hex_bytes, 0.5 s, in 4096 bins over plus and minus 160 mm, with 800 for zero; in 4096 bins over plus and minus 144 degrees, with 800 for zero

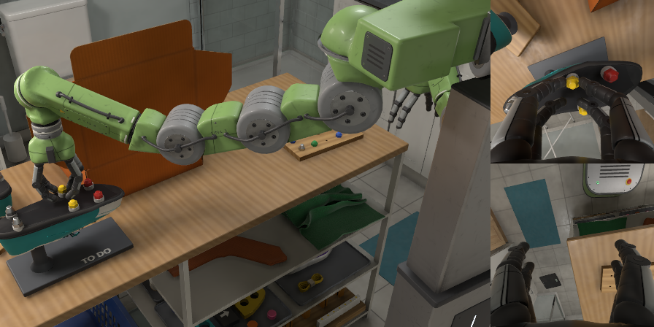R 518 869 1439, 0 100 0, -88 0 -47, 126, tips 18 -74 147, 18 74 147, -18 74 147, -18 -74 147. L -404 796 979, 2 100 -7, 97 0 26, 16, tips 19 16 147, 18 -16 147, -18 -17 146, -18 15 147. Base. Camera 982, 1 59 81, 100 -1 0

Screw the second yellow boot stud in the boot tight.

8008008008008008000008008008008008008008008008008008008008017DF8028047FD864FF780079F7D08008997B78008A27C080075E7B4800800800
